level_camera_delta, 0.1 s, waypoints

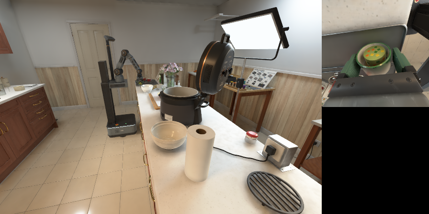R -347 502 2180, -3 100 9, -96 0 -27, 81. Base. Camera 545, 0 40 92, 100 1 0

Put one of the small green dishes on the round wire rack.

R501498499532500509500 B500500500
